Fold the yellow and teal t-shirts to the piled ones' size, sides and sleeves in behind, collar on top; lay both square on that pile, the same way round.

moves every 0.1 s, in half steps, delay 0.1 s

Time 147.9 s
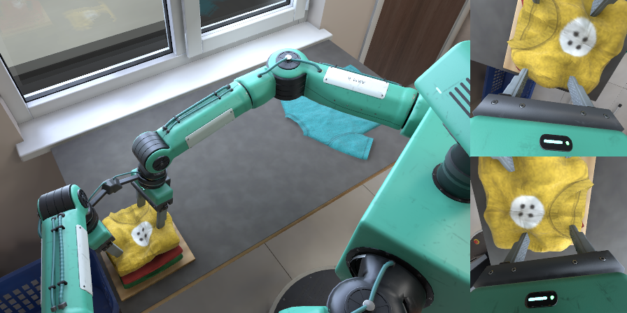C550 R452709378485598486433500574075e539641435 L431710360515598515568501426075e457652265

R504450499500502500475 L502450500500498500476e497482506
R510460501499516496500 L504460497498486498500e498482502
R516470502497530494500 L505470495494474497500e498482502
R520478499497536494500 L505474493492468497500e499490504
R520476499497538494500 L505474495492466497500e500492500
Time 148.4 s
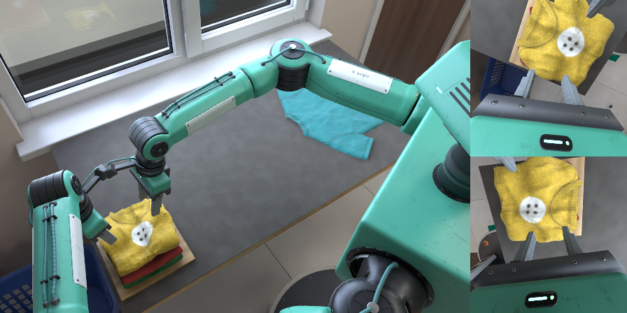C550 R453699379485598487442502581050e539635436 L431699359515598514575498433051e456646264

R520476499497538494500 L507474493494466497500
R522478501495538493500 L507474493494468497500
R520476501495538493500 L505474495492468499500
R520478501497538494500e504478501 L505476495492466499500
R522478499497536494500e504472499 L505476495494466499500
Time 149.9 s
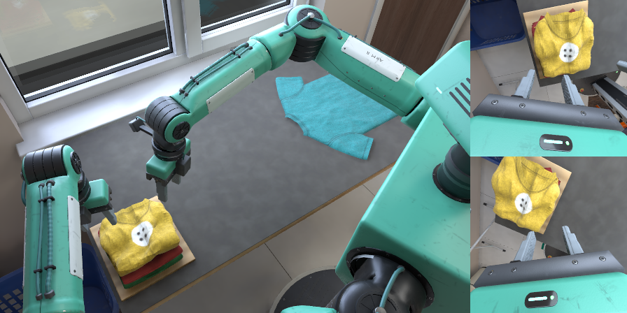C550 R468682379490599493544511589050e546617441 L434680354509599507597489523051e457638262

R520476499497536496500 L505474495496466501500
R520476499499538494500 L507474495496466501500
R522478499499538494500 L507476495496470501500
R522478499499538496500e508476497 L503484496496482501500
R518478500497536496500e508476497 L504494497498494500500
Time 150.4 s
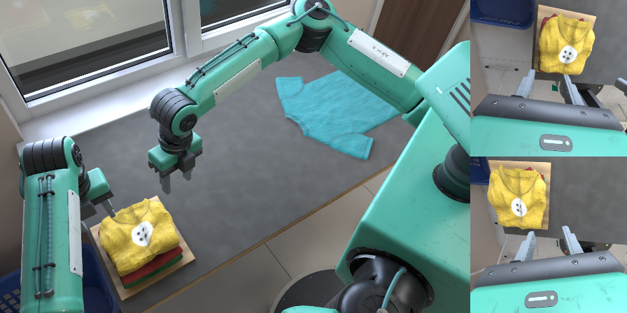C550 R473676379492600495573509568050e548611441 L435674353507600506585491552051e457635261

R512486500498522498500
hold
L502498502
hold
hold
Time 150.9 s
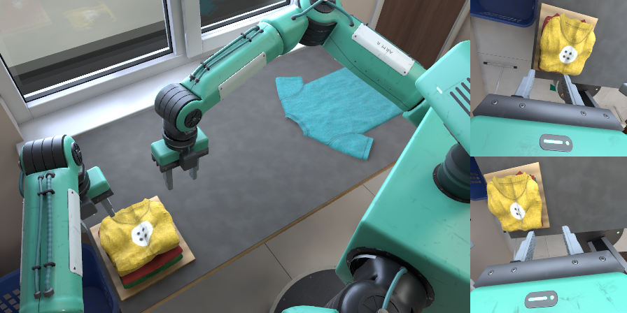C550 R475673379492600495583509555050e550607441 L435673353507600505583492555051e457635261

hold
hold
R502498502
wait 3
B500498499
B499491496
L504496501 B498481491
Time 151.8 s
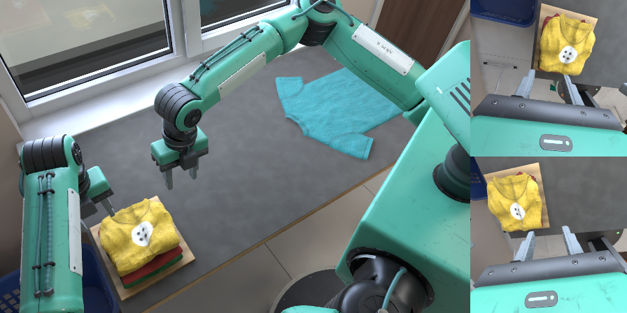C550 R475674379492600495583509555050e550607442 L435673353507600505583492554051e457635262

R507496505500500500500 B496471485
R507496505 B495462481
B494454477
B493447474
B492441470
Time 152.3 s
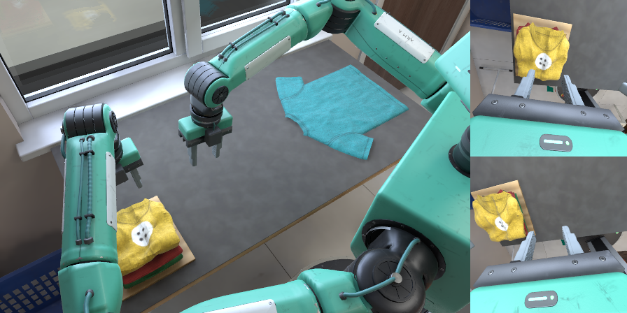C550 R490673398493600496586509550050e568607457 L449673375507600505587492549051e466635282

B491437468
B490434466
B490432465
B490431465
B491433467
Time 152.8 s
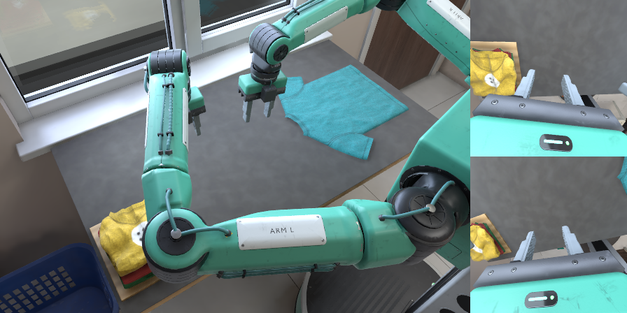C550 R524673435492600497592509539050e609607483 L480673417507600504592492539051e486635323

B491436468
B492441470
B493446472
L502498498 B494453476
B495461480
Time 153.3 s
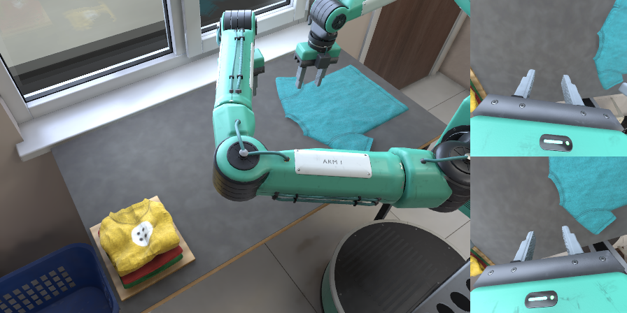C550 R562673467492600498596509528050e651607505 L516673454508600503596492528051e510635360

B496470485
B497480490
B499490495
hold
hold
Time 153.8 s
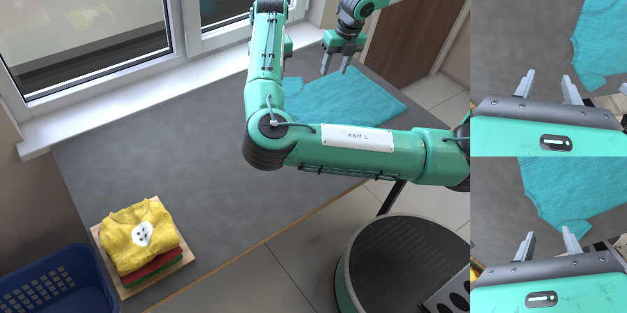C550 R579673479491600498597509523050e670607512 L533673468508600502597492523051e522635375

hold
hold
hold
hold
hold
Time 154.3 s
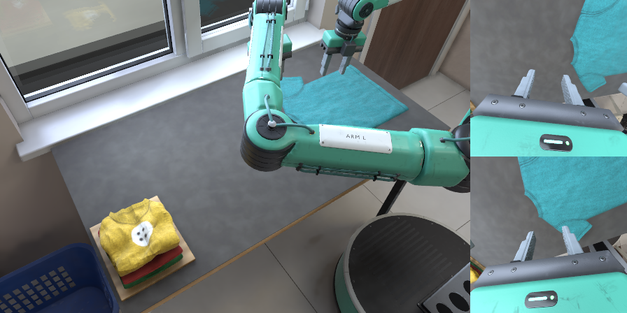C550 R579673479492600498597509523050e670607512 L532673468508600502597492523051e522635375

R504500501500500500490 L502500502500500500485
R512506515500498500500 L506506511
R520514532500496500500 L511514525500502500500
R526522543500494500500 L513522535500504500500
R529526549500494500500 L513526541500504500500
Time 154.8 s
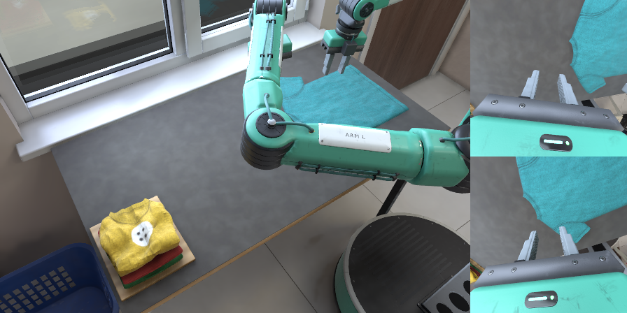C550 R580675482492600498597508525040e672609515 L533675471508600502597491522036e522635377

R531530552500494500500 L514528545500504502500
R536530556500492500500e536520528 L516530546500504502500
R538534562500492500500e538520527 L519532550500506500500
R539534567500492500500 L517534554500506500500
R539536569500492500500 L516536558500506500500
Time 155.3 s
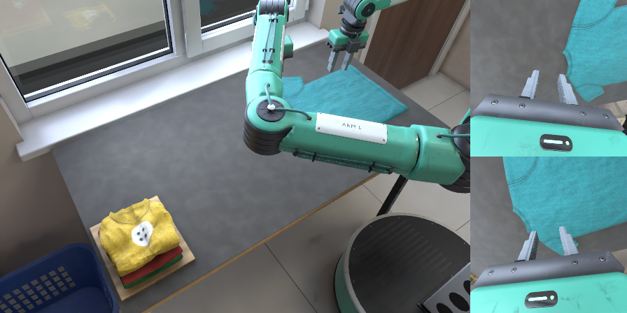C550 R588684497492600497595508531040e681614523 L536684483508600501598492518036e524638389

R542538571502492500500 L518538558
R544540573502490500500 L520540558502504500500
R544540573500490500500e543528523 L520538560502506502500e522514562
R544540575500490500500 L518540560500506502500e527512565
R544540575502490500500 L518538560500506500500
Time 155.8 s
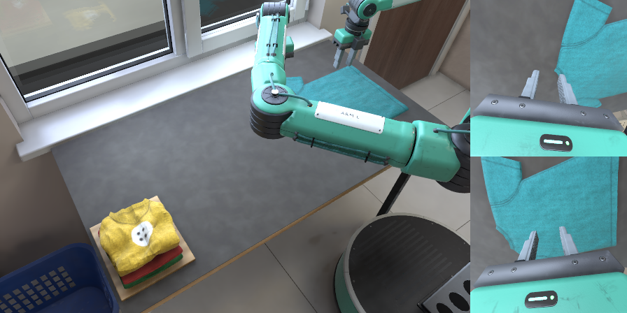C550 R599695517493600497592508539040e693622530 L540695499509600501599491513036e528642405

R542540573502492500500 L518540560500506500500
R540538571500492500500 L518538558502506502500
R541538569500492500500 L517536556502506502500
R541536567500492500500e523526509 L517534554
R537534564502492500500 L517534550500504500500
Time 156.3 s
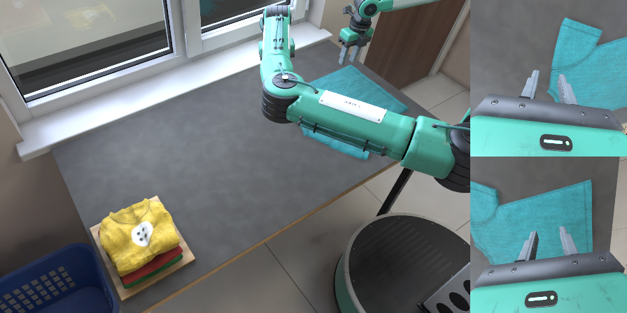C550 R609706537493600496588508547040e704630535 L544705516509600501599491508036e536647421

R534530560502492500500 L514532549500506500500
R531528554500492500500 L514528545
R531526548500494500500 L513526541502504500500
R526522541502496500500 L511522535
R521518536502496500500 L510518527500502502500
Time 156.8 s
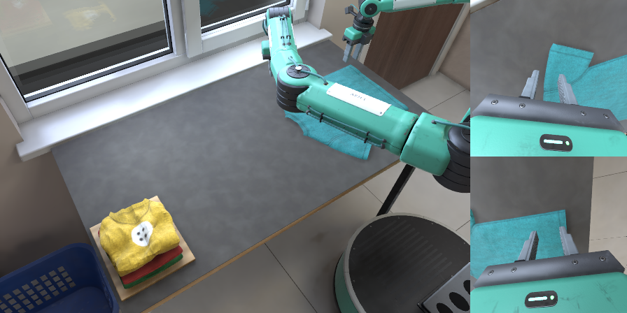C550 R618714554494600496585508553040e709636536 L548714529509600500600491504036e546652435

R513510521 L506510513500502502500
L503502504
hold
hold
hold
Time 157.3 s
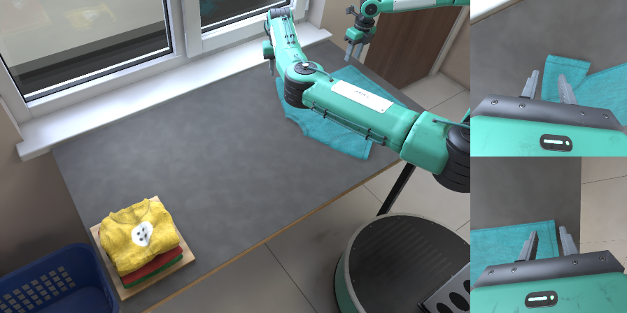C550 R620717559494600496584507554040e711638537 L549717533509600500600491502036e551653439

hold
R500498498 L499498496
R498498498
L500498498
hold
hold
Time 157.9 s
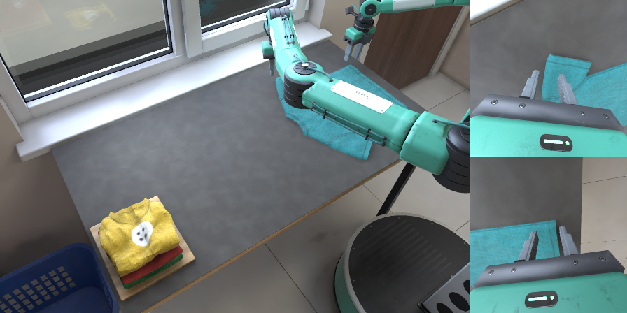C550 R620717559494600496584507554040e710638537 L549717533509600500600491502036e551653439

hold
R502506498e488504500 L504508497
R501516496e488510500 L506520497
R499522496e486516500 L508524497
R501522496e492516499 L508524499
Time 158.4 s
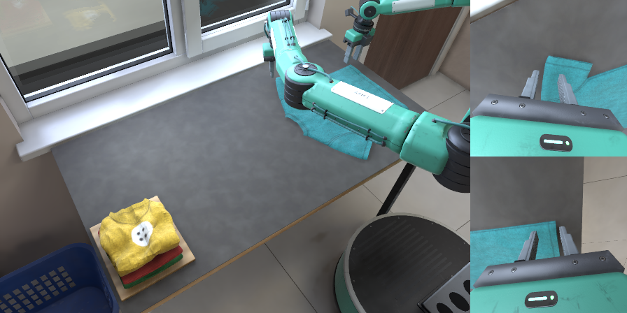C550 R620720558494600496584507554040e710638537 L549720533509600500600491502036e551654439

R501520496e492514499 L508522499
R501520496 L508522499
R500514498 L506514499
R500510498 L504510497
R500508498 L502508498
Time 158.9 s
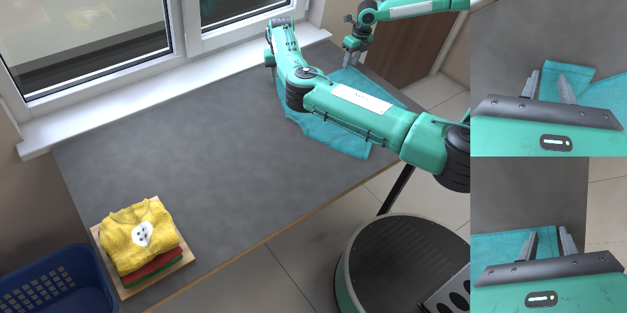C550 R620725558494600496584507554040e709641537 L551726533509600500600491502036e552658440

R500508498 L502508498
R502508498 L502508498
R502506498 L499506496
hold
hold
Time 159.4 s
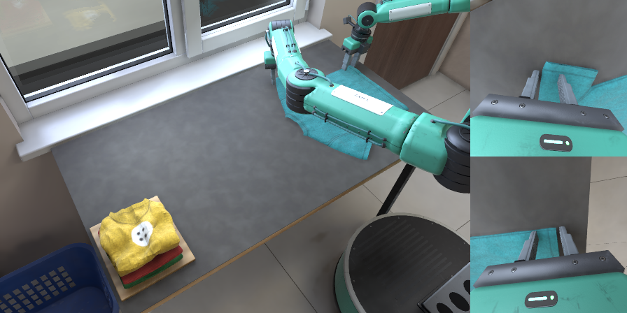C550 R620727558494600497584507554040e709643536 L551728533509600501600491502036e553659440

R499504496500500498496 L502504498499500504500
R497504494501500496491 L502506498499500506495e509496507
R495504495 L504504497501500504500
R493502493500498500492 L506504497500500500495
R493502493498498502500 L506504497
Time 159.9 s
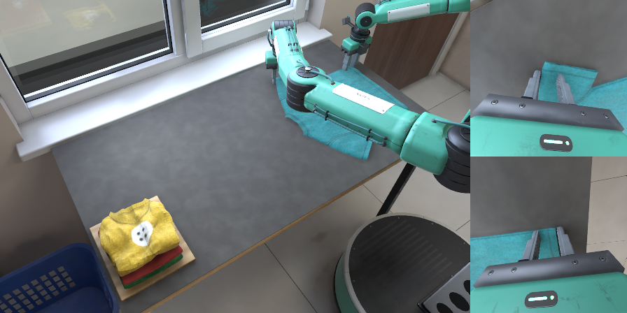C550 R619727557496600498584505554024e707642536 L552728533506600500600494502027e553658441

R495502495498500502497 L506504497500500498494
R495502495498500502500 L508504497
R496502497498500502497 L504504497500500498497
R495502495499500504500 L506504497500500498500
R497502496499500504496 L506504497499500496496
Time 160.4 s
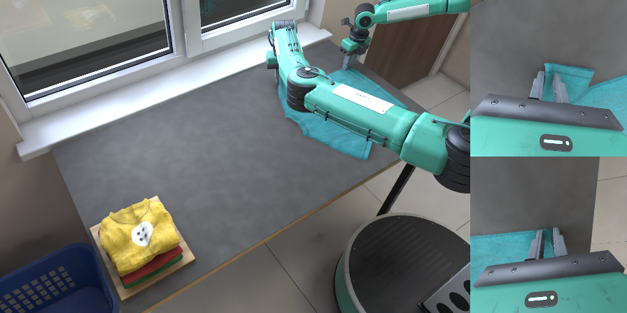C550 R618727557494600496583507555017e707643536 L553728533507600500600493502017e553658441

R495502495497500504500 L506504497501500496500
R495502495497500504493 L506504497501500494493
R493502493493500511493 L510504497500500488494
R493502495490500515500 L510504497500500482495
R495502495492500513500 L510504497500500486500
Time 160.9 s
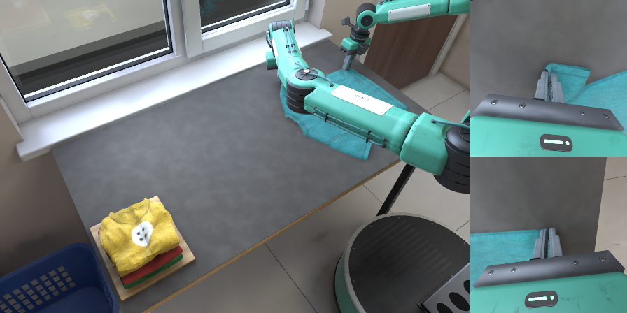C550 R617727556488599492583515554005e709644536 L554728533514599501599486502005e553659440

hold
hold
hold
hold
R497494494495494511500 L507492493500502486500
R499486492491488521500 L509482491503504475500
